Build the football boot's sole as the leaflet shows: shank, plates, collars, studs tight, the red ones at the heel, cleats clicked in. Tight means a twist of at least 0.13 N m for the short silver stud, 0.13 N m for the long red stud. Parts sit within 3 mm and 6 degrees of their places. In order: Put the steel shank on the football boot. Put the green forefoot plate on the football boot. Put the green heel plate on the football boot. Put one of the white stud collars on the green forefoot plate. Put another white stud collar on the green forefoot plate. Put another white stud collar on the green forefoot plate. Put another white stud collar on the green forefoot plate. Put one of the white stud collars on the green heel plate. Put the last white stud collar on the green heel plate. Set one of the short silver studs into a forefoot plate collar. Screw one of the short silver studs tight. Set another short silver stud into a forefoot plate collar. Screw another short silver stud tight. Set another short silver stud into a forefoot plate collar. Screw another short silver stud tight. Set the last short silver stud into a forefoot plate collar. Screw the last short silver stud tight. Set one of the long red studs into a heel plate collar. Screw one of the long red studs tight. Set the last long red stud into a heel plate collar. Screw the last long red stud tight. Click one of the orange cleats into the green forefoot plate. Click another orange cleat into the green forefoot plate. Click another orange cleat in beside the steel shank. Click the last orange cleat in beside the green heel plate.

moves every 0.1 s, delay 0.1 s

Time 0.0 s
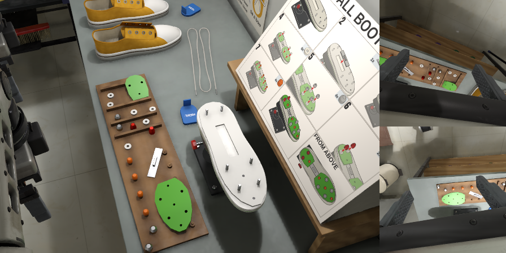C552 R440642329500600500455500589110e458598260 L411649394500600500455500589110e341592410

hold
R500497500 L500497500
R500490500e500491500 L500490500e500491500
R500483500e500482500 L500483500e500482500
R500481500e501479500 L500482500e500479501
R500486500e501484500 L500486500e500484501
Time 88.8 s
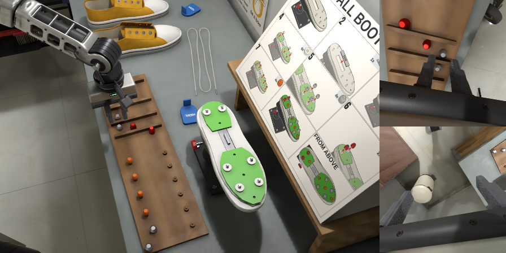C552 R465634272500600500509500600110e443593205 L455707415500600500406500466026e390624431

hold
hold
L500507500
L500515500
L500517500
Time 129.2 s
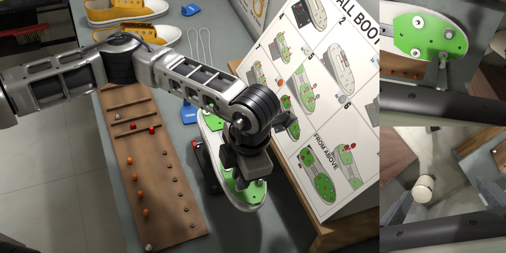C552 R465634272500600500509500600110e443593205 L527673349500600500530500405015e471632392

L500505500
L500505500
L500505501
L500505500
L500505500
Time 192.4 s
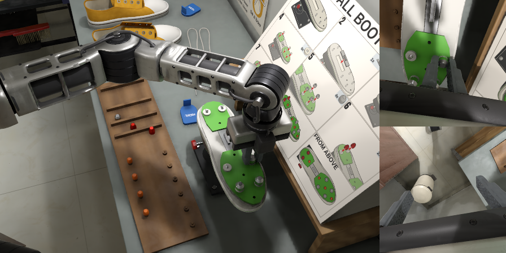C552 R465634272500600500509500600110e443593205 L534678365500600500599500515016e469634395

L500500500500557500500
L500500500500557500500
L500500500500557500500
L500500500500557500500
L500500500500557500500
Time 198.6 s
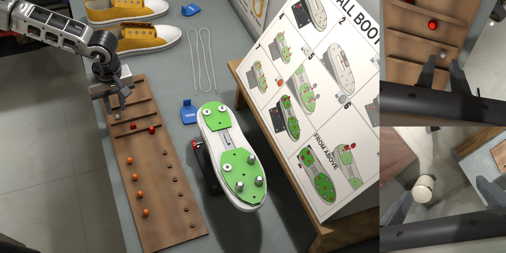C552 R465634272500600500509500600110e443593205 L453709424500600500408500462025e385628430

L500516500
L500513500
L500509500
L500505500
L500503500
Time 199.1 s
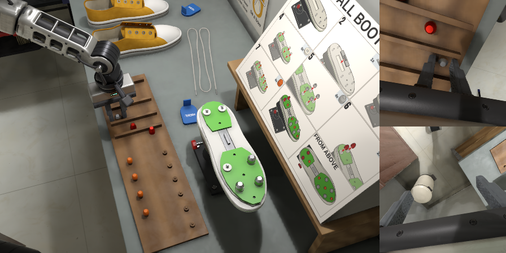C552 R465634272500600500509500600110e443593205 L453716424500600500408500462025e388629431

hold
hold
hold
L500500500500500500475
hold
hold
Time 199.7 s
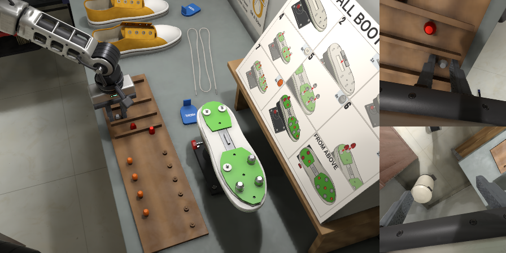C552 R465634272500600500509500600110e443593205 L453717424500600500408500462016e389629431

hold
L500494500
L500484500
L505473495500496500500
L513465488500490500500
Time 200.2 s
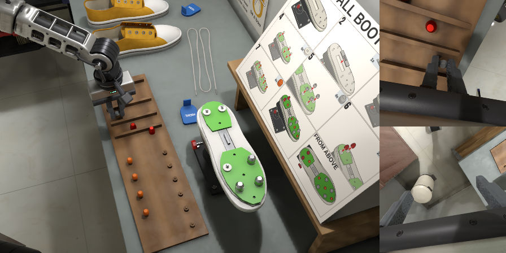C552 R465634272500600500509500600110e443593205 L453712424500600500408500461015e387629430

L520463481500485501500
L526466475499482501500
L530469471499479500500
L532472470500478500500
L533474469500477500500
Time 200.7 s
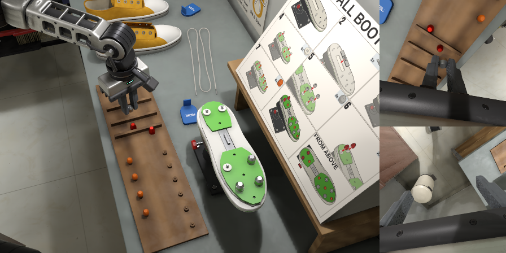C552 R465634272500600500509500600110e443593205 L466693411500600500425500433015e395630432

L534476468500476500500
L534477467500475500500
L534478468500475500500
L535480467500475499500e548497489
Re500497499 L536481466500475500500e548494485
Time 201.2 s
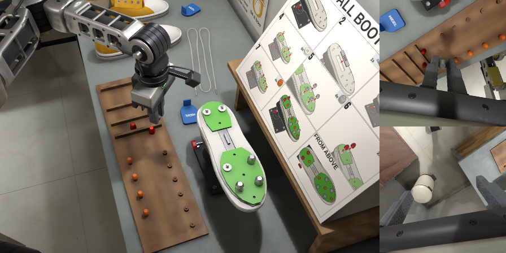C552 R465634272500600500509500600110e443593205 L485680394500600500463500407015e421632431

L536482466500476500500e547494481
L536484466500477500500e545494477
L536485466500477499500
L536486466500478499500
L536489466500480499500
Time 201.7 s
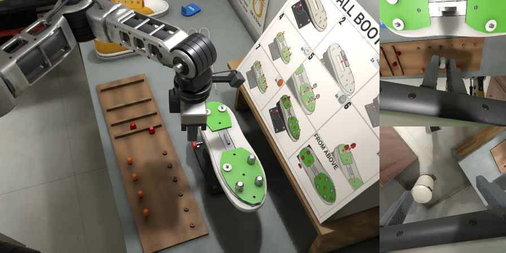C552 R465634272500600500509500600110e442593205 L505671375500600500508500400015e447629419

L536494466500483500500
L529502472500488500500
L518511483500494499500
L508512494
L502506499
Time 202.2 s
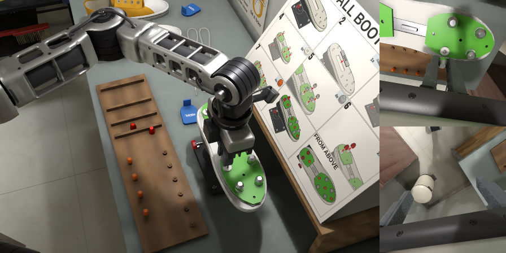C552 R465634272500600500509500600110e443593205 L520671360500600500531500405015e463627404

L500502500
hold
hold
L501501501
L502503501
L503504501
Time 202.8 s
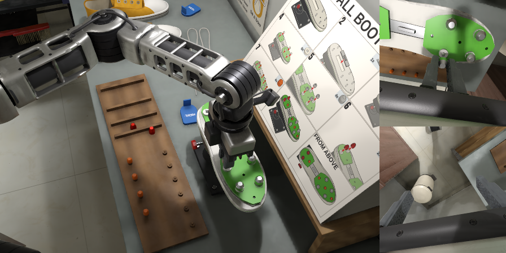C552 R465634272500600500509500600110e443593205 L520673361500600500531500405015e463628404

L503505500
L502505500
L500505500
L500505500
L500505501
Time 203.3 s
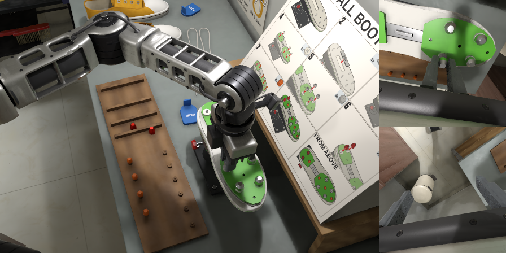C552 R465634272500600500509500600110e443593205 L521675361500600500530500405015e464629403

L500505500
L500505500
L500504500
L500502500
hold
hold
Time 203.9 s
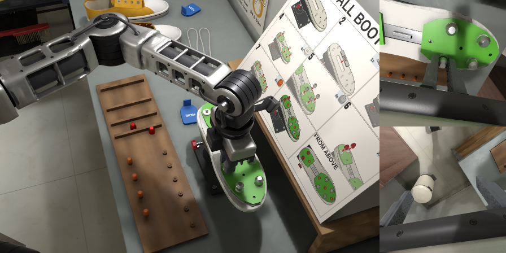C552 R465634272500600500509500600110e443593205 L521677361500600500530500405015e464630403

L500502500500512500500
L500502500500526500500
L500501500500540500500
L500501500500552500500
L500501500500557500500
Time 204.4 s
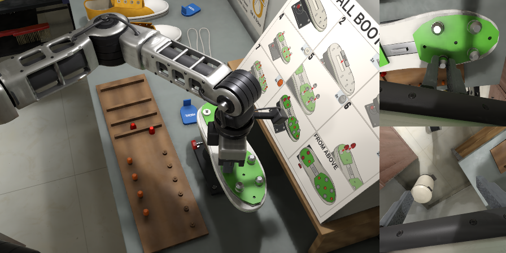C552 R465634272500600500509500600110e443593205 L521677361500600500484500401015e464630403

L500501500500557500500
L500501500500557500500e501497499
L500501500500557500500
L500501500500557500500
L500500500500557500500
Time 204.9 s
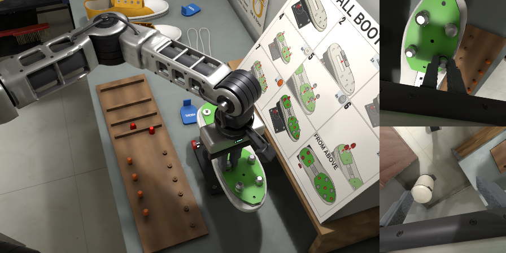C552 R465634272500600500509500600110e443593205 L521677361500600500405500469015e464630403

L500500500500557500500
L500500499500557500500
L500500499500556500500
L500500499500556500500
L500500500500557500500
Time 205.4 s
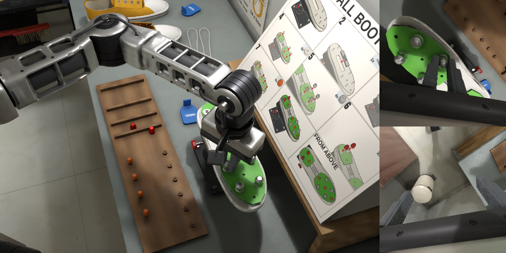C552 R465634272500600500509500600110e443593205 L521677361500600500428500569015e464630403

L500500500500557500500
L500500500500557500500e501497499
L500500500500555500500
L500500500500545500500
L500500500500532500510
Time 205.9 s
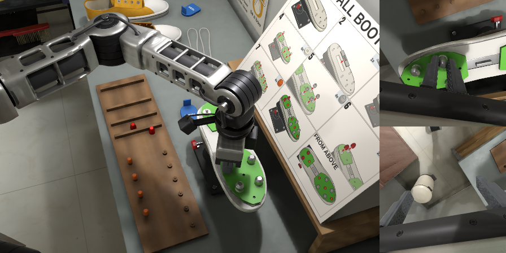C552 R465634272500600500509500600110e443593205 L521677361500600500525500597015e464630403

L500500500500517500507
hold
L500500500500501500500
L500500500500498500500
L500500500500487500500
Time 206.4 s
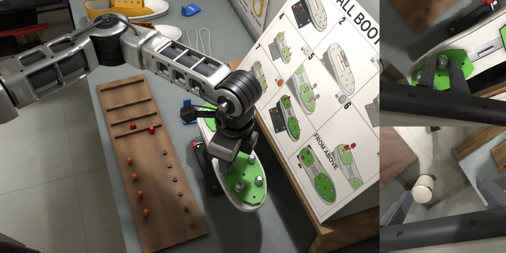C552 R465634272500600500509500600110e443593205 L521677361500600500546500589022e464630403

L500500500500474500500
L500500500500459500500
L500500500500448500500
L500500500500443500500
L500500500500441500500e500497500
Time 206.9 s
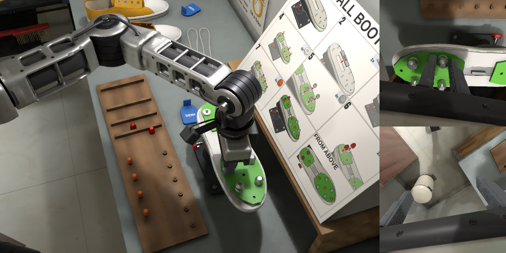C552 R465634272500600500509500600110e443593205 L521677361500600500477500597022e464631403

L500500500500441500500
L500500500500442500500
L500500500500442500500
L500500500500442500500
L500500500500441500500
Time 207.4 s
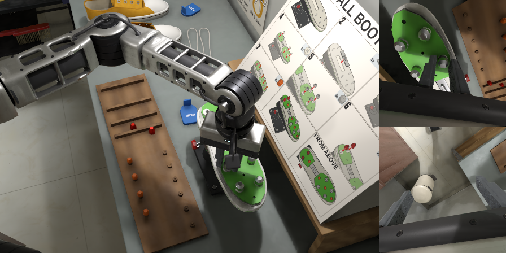C552 R465634272500600500509500600110e443592205 L521677361500600500402500522022e464630403

L500500500500441500500
L500500500500442500500
L500500500500442500500e499497500
L500500500501441500500
L500499500501441500500
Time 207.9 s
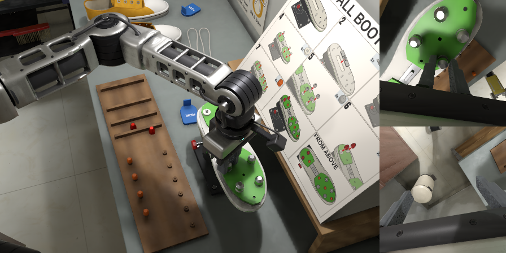C552 R465634272500600500509500600110e443592205 L521677361500600500438500421022e464630403

L500500500500442500500
L500500500500442499500
L500500500500442499500
L500500500500442500500
Re499500500 L500500500500441500500e500497500
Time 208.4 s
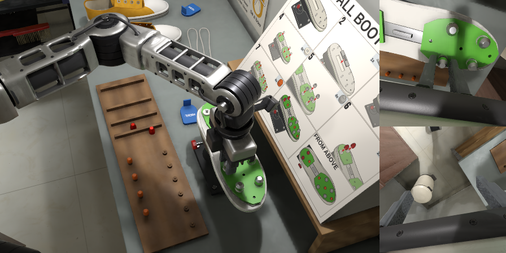C552 R465634272500600500509500600110e443592205 L521677361500600500544500410022e464630403

L500500500500441500500
L500500500500442500500
L500500500500442500500
L500500500500441500500
L500500500500443500500
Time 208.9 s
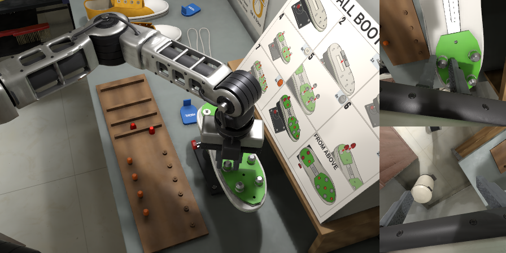C552 R465634272500600500509500600110e442592205 L521677361500600500600500500022e464630403

L500500500500454500500
L500500500500468500486
L500500500500483500500
hold
L500500500500499500500
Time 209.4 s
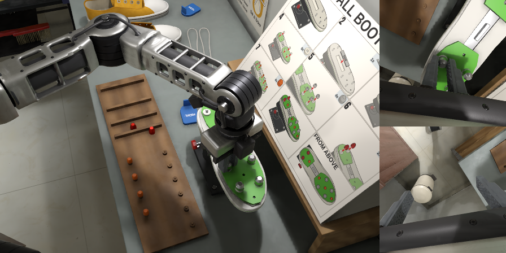C552 R465634272500600500509500600110e442592205 L521677361500600500580500560016e464630403

hold
hold
L500500500500513500500
L500500500500527500500
L500500500500541500500e500497500
L500500500500553500500
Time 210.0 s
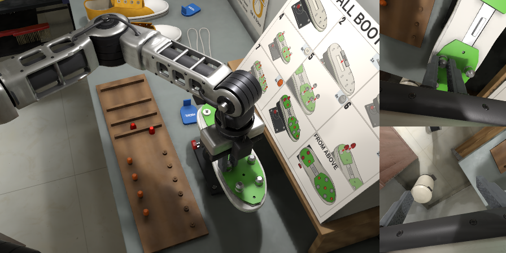C552 R465634272500600500509500600110e442592205 L521677361500600500590500543016e464630403

L500500500500558500500
L500500500500558500500
L500500500500558500500
L500500500500559500500
L500500500500559500500
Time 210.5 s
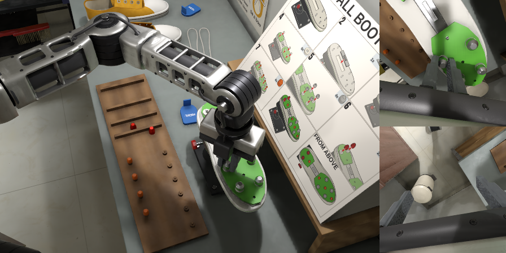C552 R465634272500600500509500600110e442592205 L521677361500600500581500441016e464630403

L500500500500558500500
L500500500500558500500
L500500500500559500500
Re499500500 L500500500500559500500e500497499
Re501504500 L500500500500558500500
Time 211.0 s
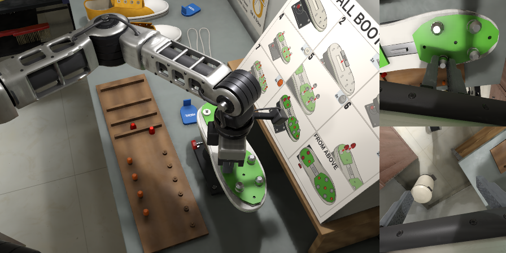C552 R465634272500600500509500600110e442592205 L521677361500600500482500402016e463631403

L500500500500558500500
L500500500501559500500
L500500499500559500500
L500500499500558500500
L500500499500558500500
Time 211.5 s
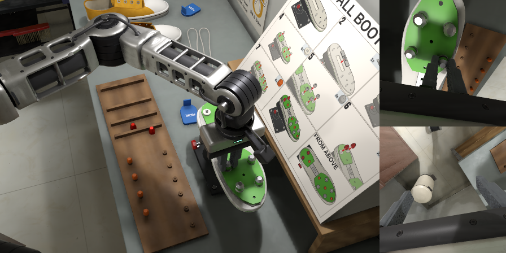C552 R465634272500600500509500600110e443593205 L521677361500600500404500473016e464630403

L500500500500559500500
L500500500500559500500e500497500
L500500500500559500500
L500500499500559500500
L500500499500558500500
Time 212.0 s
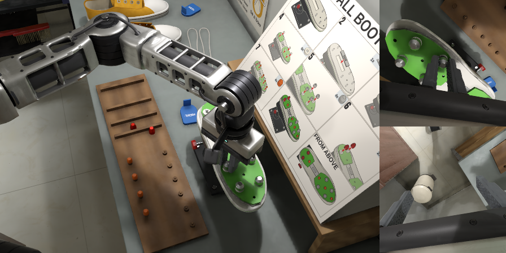C552 R465634272500600500509500600110e443593205 L521677361500600500434500575016e464630403

L500500500500558500500
L500500500500557500500
L500500500500546500500
L500500500500533500510
L500500500500518500507
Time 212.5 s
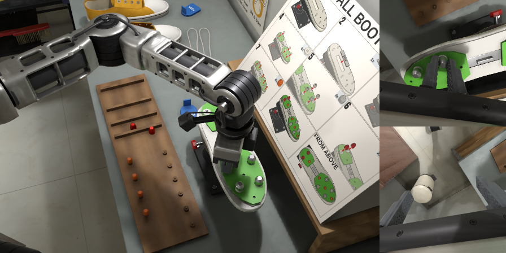C552 R465634272500600500509500600110e443593205 L521678361500600500532500595016e464631403

hold
hold
L500500500500498500500
L500500500500487500500
L500500500500474500500
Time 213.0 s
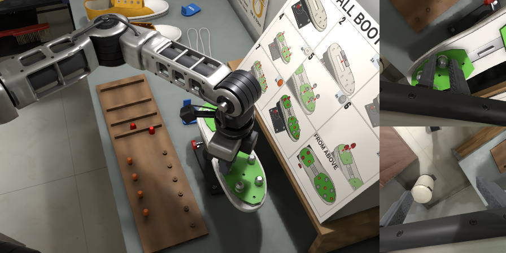C552 R465634272500600500509500600110e443593205 L521678361500600500546500589023e464631403

L500500500500459500500
L500500500500448500500e501497499
L500500500500443500500
L500500500500441500500
L500501500500441500500
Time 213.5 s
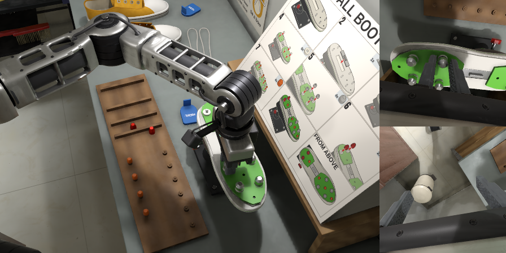C552 R465634272500600500509500600110e443593205 L521677361500600500467500594023e464630403

L500500500500442500500
L500500500500442500500
Re499500500 L500500500500441500500e499497501
L500500500500441500500
L500499500500442500500
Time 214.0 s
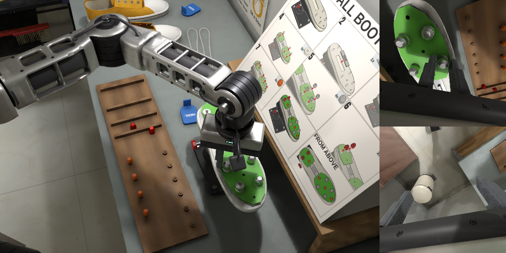C552 R465634272500600500509500600110e443593205 L521678361500600500401500511023e464630403

L500500500500442500500
L500500500500442499500
L500500500500442499500
L500500500500441500500
L500500500500441500500
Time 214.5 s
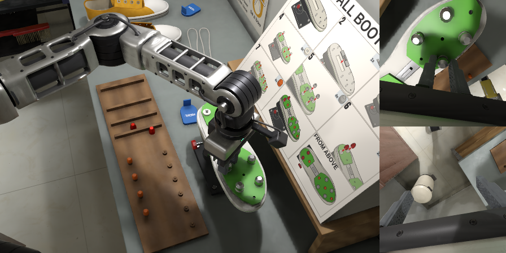C552 R465634272500600500509500600110e443593205 L521677361500600500447500416023e464630403

L500500500500442500500e500498500
L500500500500442500500
L500500500500441500500
L500501500500441500500
L500500500500442500500
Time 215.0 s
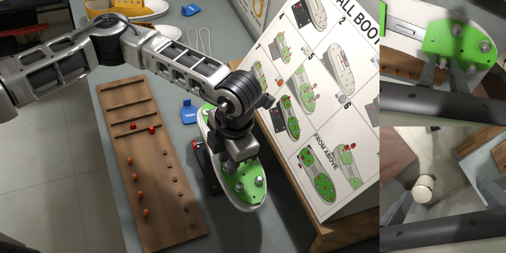C552 R465634272500600500509500600110e443592205 L521678361500600500553500415023e464630403

L500500500500442500500
L500500500500442500500e499496500
L500500500500442500500
L500499500500443500500
L500499500500454500500
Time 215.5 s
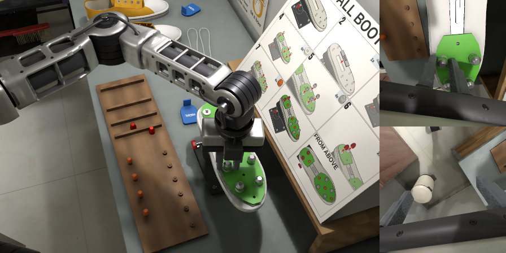C552 R465634272500600500509500600110e442593205 L521678361500600500599500511023e464630403

L500500500500467500486
L500501500500482500500
hold
hold
hold
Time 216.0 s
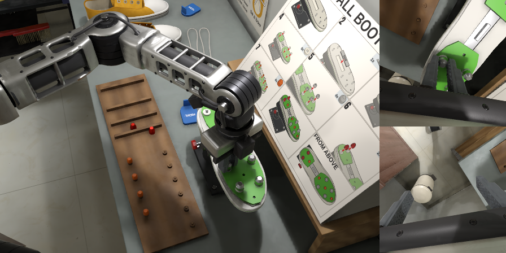C552 R465634272500600500509500600110e442593205 L521677361500600500580500559016e464630403

hold
L500501500500512500500
L500501500500527500500
L500501500500542500500
L500501500500553500500
L500501500500557500500
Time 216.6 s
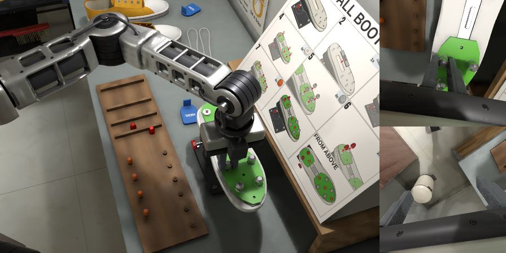C552 R465634272500600500509500600110e442593205 L521677361500600500599500515016e464630403

L500501500500558500500
L500501500500558500500
L500501500500558500500
L500501500500559500500e500497500
L500501500500559500500
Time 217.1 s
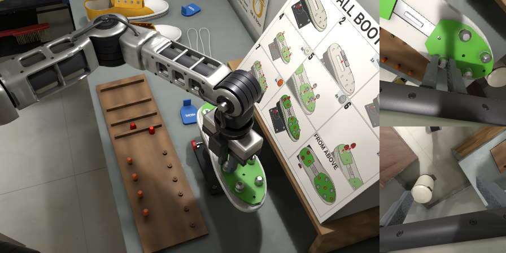C552 R465634272500600500509500600110e442593205 L521677361500600500557500418016e464631403

L500501500500558500500
L501501500500558500500
L501501500500559500500
L501501500500559500500
L500501499500558500500
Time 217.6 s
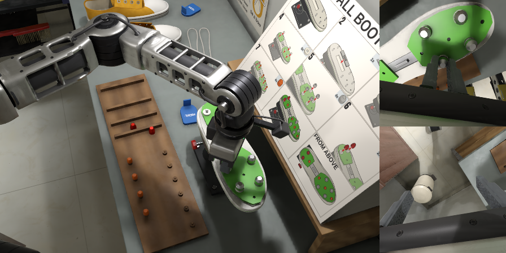C552 R465634272500600500509500600110e443593205 L521678361500600500450500413016e464630403

L500501499500558500500
L500501499500559500500
L500501499500559500500e501497499
L500501499500559500500
L500501499500559500500
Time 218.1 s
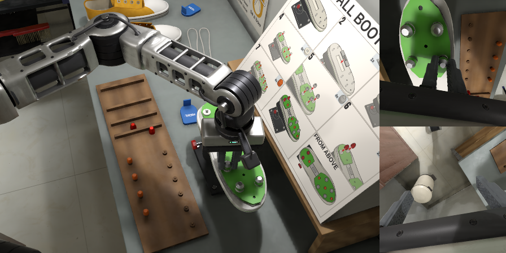C552 R465634272500600500509500600110e443593205 L521678361500600500400500507016e464630403

L500501499500558500500
L500501499500558500500
L500501499500559501500
L500501499500559501500
L500501499500558500500
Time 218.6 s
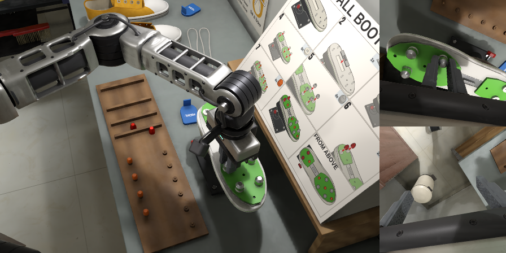C552 R465634272500600500509500600110e443593205 L521678361500600500463500593016e464630403

L499501500500556500500
L499501500500546500500
L500501500500533500510
L500501500500518500507
hold
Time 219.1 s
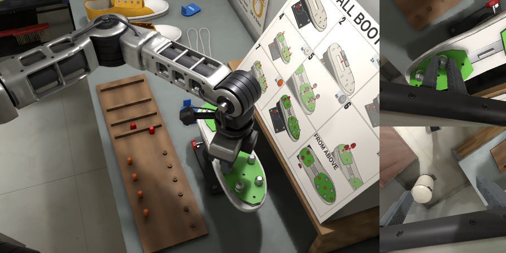C552 R465634272500600500509500600110e443593205 L521678361500600500544500590016e464631403

hold
hold
hold
L500499500500498500500
L500499500500488500500
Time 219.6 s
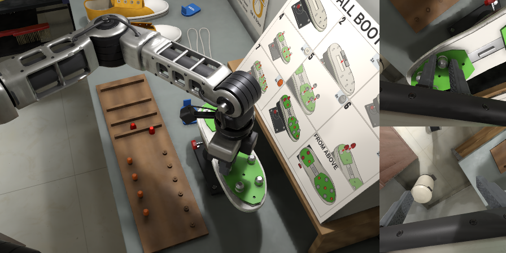C552 R465634272500600500509500600110e443593205 L521678361500600500546500589023e464631403

L500500500500474500500
Re499500500 L500500500500459500500e500496500
L500500500500448500500
L500499500500443500500
L500500500500441500500
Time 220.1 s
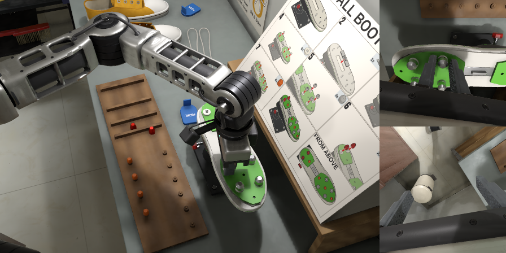C552 R465634272500600500509500600110e442593205 L521678361500600500478500597023e464630403

L500500500500441500500
L500500500500442500500
L500500500500442500500
L500500500500441500500
L500500500500441500500
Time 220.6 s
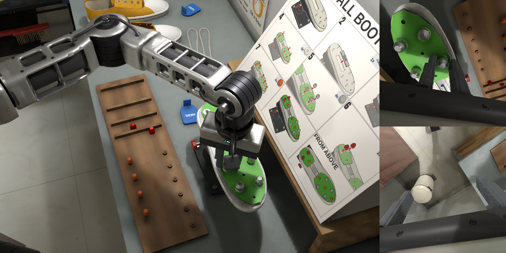C552 R465634272500600500509500600110e442593205 L521678361500600500402500522023e464631403

L500500500500442500500e500497500
L500500500500442499500
L500500500500441499500
L500501500500441500500
L500500500500442500500
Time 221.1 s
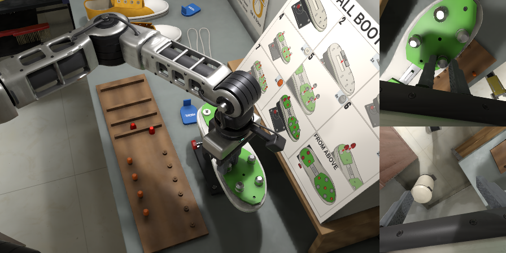C552 R465634272500600500509500600110e442592205 L521678361500600500438500421023e464630403

L500500500500442500500
L500500500500442500500
L500500500500442500500e499497500
L500500500500441500500
L500499500500441500500
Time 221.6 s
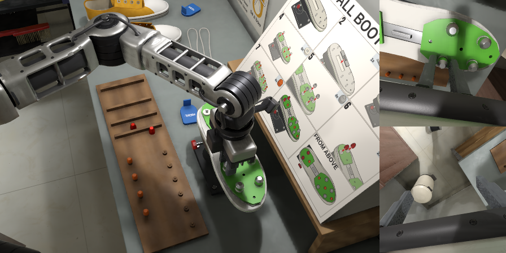C552 R465634272500600500509500600110e442593205 L521678361500600500543500410023e464630403

L500500500500442500500
L500501500500442500500
L500500500500441500500
L500500500500441500500
L500500500500444500500
